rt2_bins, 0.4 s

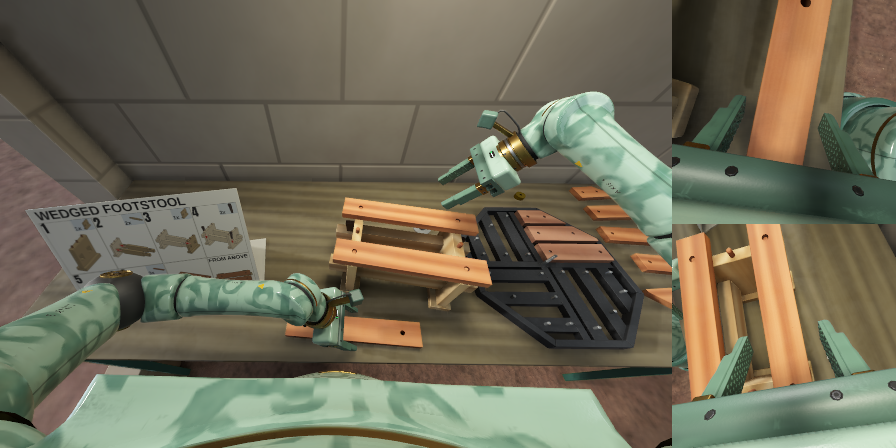R 489 -236 260, 8 58 -81, 99 -16 -1, 68. L 253 -33 26, -3 -53 -85, -100 6 0, 75. Base. Camera 118 2 617, 61 2 -80, 3 -100 0

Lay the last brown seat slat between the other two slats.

0 128 128 128 128 128 128 97 128 128 128 128 128 130 151 128 128 128
